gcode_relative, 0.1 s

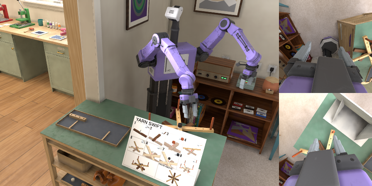R 657 -158 279, 44 0 -90, 0 -100 0, 50. L 465 390 302, 0 0 -100, 34 -94 0, 94. Base. Camera 1639 -831 1075, -82 29 -50, 32 95 3

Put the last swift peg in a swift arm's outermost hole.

T1 G91 G1 X-7.0 Y7.9 Z0.3
